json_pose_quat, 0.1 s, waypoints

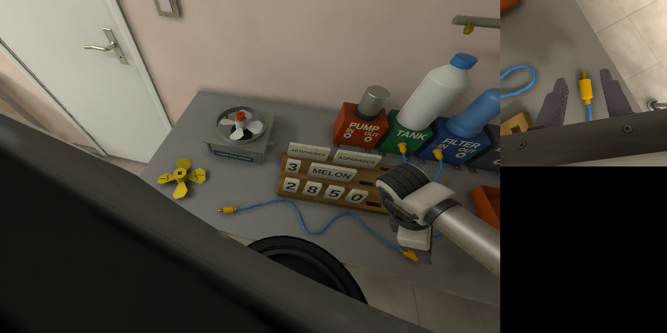R 514 -287 71, -6 -66 -75, -100 9 1, 40. Base. Camera 235 32 557, 52 26 -81, 44 -90 0
{"arm": {"position": [0.514, -0.287, 0.071], "rotation": [0.264, 0.631, -0.690, 0.237], "gripper": 0.040}, "base": [0.000, 0.000, 0.000]}

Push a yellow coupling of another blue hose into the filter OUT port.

{"arm": {"position": [0.515, -0.287, 0.065], "rotation": [0.264, 0.632, -0.689, 0.237]}}
